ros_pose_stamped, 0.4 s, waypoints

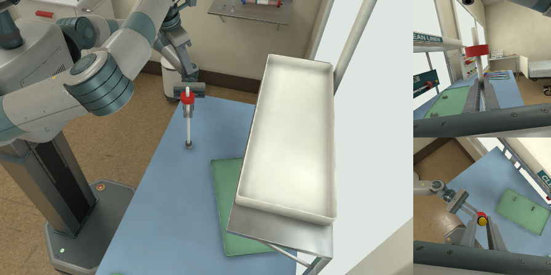R 498 207 1259, 21 20 -96, 68 -73 0, 23. L 495 205 1048, 28 -96 0, -96 -28 1, 11. Base. Camera 770 -570 1845, -16 64 -75, 96 27 2
right_pose: {position: {x: 0.4980, y: 0.2070, z: 1.2587}, orientation: {x: -0.920, y: -0.363, z: -0.136, w: 0.056}}
right_gripper: {position: 0.0227}
left_pose: {position: {x: 0.4953, y: 0.2053, z: 1.0476}, orientation: {x: 0.567, y: -0.423, z: 0.562, w: 0.428}}
left_gripper: {position: 0.0107}
base: {forward: 0.0000, left: 0.0000, turn_left: 0.000}

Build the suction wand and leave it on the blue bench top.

right_pose: {position: {x: 0.4959, y: 0.2076, z: 1.2458}, orientation: {x: -0.920, y: -0.363, z: -0.135, w: 0.057}}
right_gripper: {position: 0.0000}
left_pose: {position: {x: 0.4955, y: 0.2050, z: 1.0475}, orientation: {x: 0.567, y: -0.424, z: 0.562, w: 0.428}}
left_gripper: {position: 0.0005}
base: {forward: -0.0001, left: 0.0000, turn_left: 0.000}
